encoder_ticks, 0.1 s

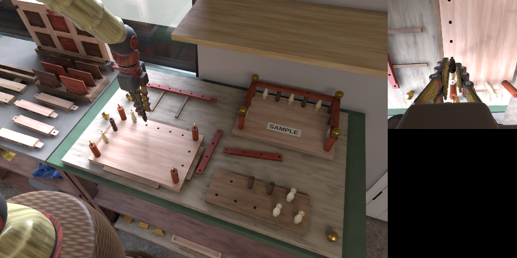R joints 17 16 30 98 0 36 88, 540 -151 936, 0 0 -100, -97 26 0, 14. Torso joints 252. Camera -93 -439 1623, 62 11 -77, 11 -99 -5
2237,2226,2389,3166,2049,2455,3053,14,252

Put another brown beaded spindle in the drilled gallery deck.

2238,2225,2390,3167,2052,2452,3050,7,252
